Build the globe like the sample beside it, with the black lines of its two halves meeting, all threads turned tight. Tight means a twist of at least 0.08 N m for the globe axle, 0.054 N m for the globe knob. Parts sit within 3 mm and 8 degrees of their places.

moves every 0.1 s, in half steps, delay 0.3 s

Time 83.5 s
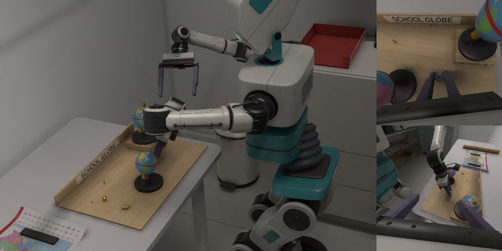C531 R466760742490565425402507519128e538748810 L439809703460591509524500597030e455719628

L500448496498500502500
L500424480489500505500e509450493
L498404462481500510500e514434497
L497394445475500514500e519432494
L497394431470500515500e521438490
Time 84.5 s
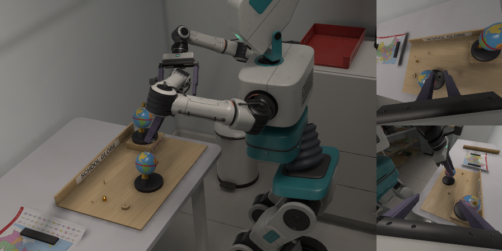C531 R466760742490565425402507519128e538748810 L438773685448585487523528593030e461699623

L495512487494500501500
L498510496
L498508498
hold
hold
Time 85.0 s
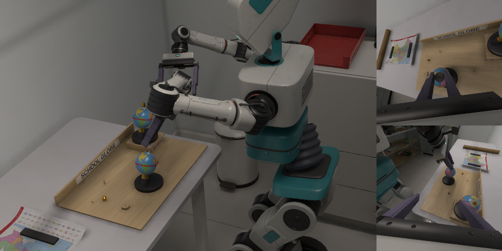C531 R466760742490565425402507519128e538748810 L437773676445580477521539590030e462697620

L500502500
hold
hold
hold
L500502500
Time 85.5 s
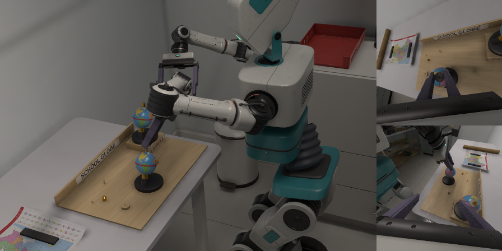C531 R466760742490565425402507519128e538748810 L436774676445580477521539590030e462698620

L498506498
L498508498
L498508498
L498510496
L498510496
L498508498
L498508498
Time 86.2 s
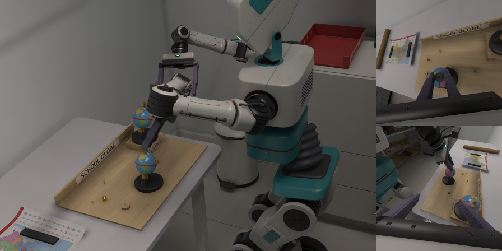C531 R466760742490565425402507519128e538748810 L436775675445580477520539590030e462699620

L498508498
L500506498
hold
hold
L498506498
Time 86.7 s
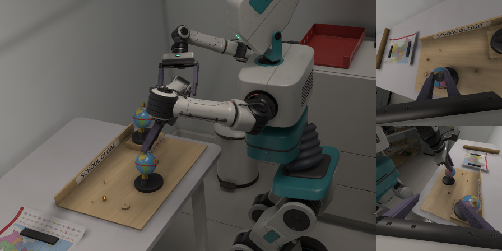C531 R466760742490565425402507519128e538748810 L436777674445580477520539590030e461700619

L494504501
hold
L500504498
L504504496
L504504498
L502506502
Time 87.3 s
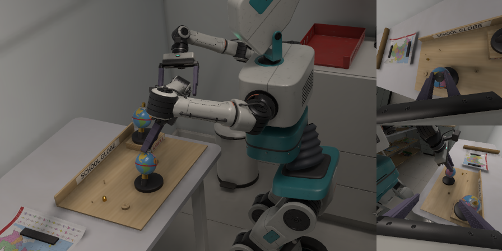C531 R466760742490565425402507519128e538748810 L436777674445580477520539590030e461700619

L498502504500500500500
L496498500
L494496495
L498498496
L500502500
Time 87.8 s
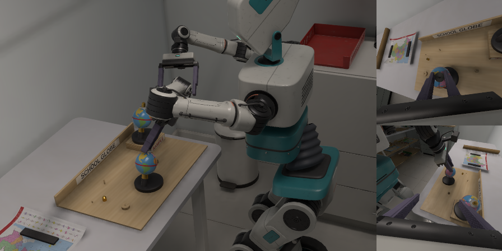C531 R466760742490565425402507519128e538748810 L436778674445580477520540590030e461700620

L500504500
hold
hold
L500500500500500500520
hold
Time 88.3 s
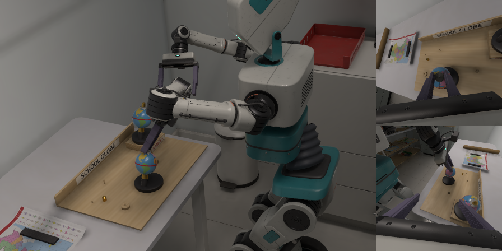C531 R466760742490565425402507519128e538748810 L436778674445580478520539590030e461700619

hold
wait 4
L504496500
L508488503
L517474508
L523462508502498498500e510474505
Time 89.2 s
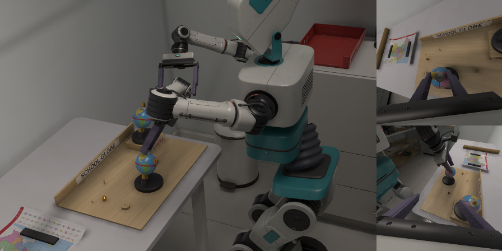C531 R466760742490565425402507519128e538748810 L436778674445580477520539590050e461700619

L522452504506494497500e515470493
L506454497510488497500
L476478480517480494500
L445506465523470488490
L426532453530460485500
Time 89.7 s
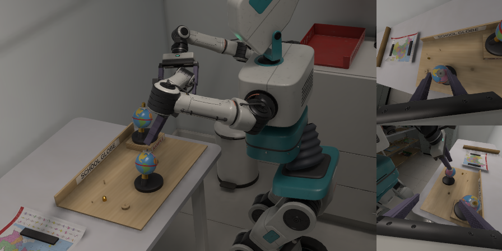C531 R466760742490565425402507519128e538748810 L440767675447582479517535592050e464695617

L418548450534454483500
L416558452532450481500
L416562452530446481500
L418564454526444478500
L422566456524444478500
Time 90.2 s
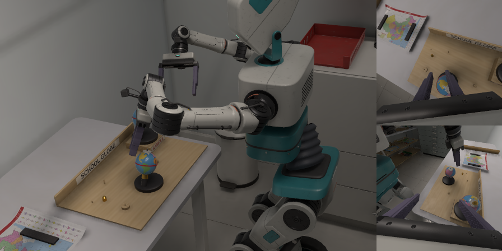C531 R466760742490565425402507519128e538748810 L423774664465592486487510599040e466704603

L427570461520446480500
L437566466516452479500
L452556475512462483500
L469544485507472489500
L486528495503484494500
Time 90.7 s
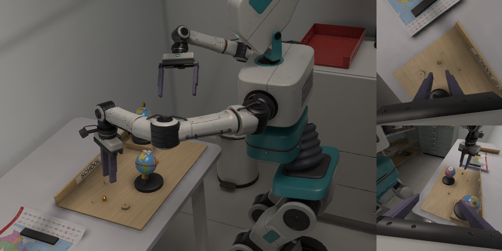C531 R466760742490565425402507519128e538748810 L402792652491600496439498579040e463715603

L496514502500492498500
L500508502
L500506500e500494502
L500504500
L500502502
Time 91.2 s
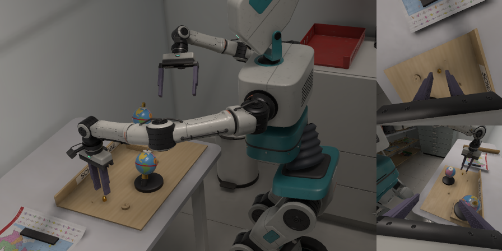C531 R466760742490565425402507519128e538748810 L396801649500600500425500566040e459722610

hold
hold
L500502500
L500504500
L500510500
L500518500
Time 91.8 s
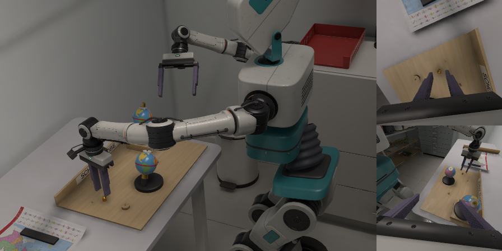C531 R466760742490565425402507519128e538748810 L396802649500600500425500566040e459721610

L502526500
L502530502
L500526502
L498520500
L500512500
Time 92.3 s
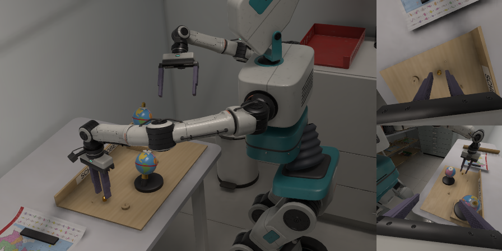C531 R466760742490565425402507519128e538748810 L396806649500600500425500566040e459723610

L500506500
hold
L500502500
L502500500500500500460
hold
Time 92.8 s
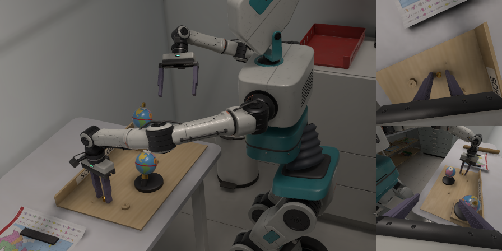C531 R466760742490565425402507519128e538748810 L396811649500600500425500566040e458725611

L500500500
hold
hold
hold
hold
hold
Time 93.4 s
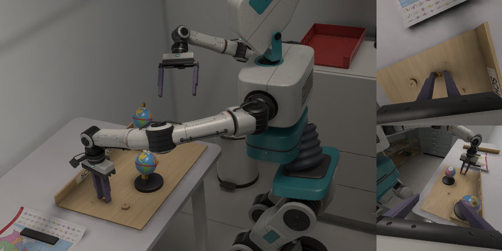C531 R466760742490565425402507519128e538748810 L396811649500600500425500566019e459725611

L500494500
L500486500
L504468502
L509448507498498502500
L526428519494494503500
L545416531487490505500
